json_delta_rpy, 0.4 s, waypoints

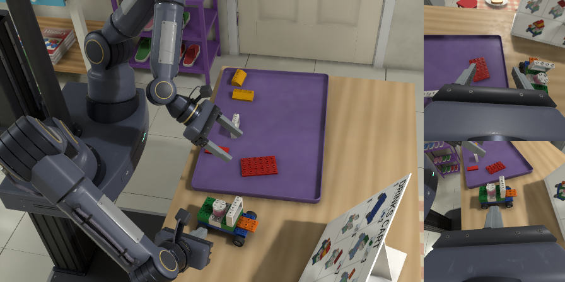R 448 -308 120, 15 81 -57, 98 -19 0, 0. L 463 -37 131, 78 -9 -62, -11 -99 1, 82. Base. Camera 691 -958 1093, -21 68 -71, 97 22 -7

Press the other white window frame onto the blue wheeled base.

{"right": {"rotation": {"roll": -0.1, "pitch": -0.1, "yaw": 0.0}}, "left": {"position": {"x": -17.8, "y": 97.1, "z": -19.6}, "rotation": {"roll": 0.3, "pitch": 0.1, "yaw": 4.5}}, "base": {"forward": 0.2, "left": -0.1, "turn_left": 0.0}}
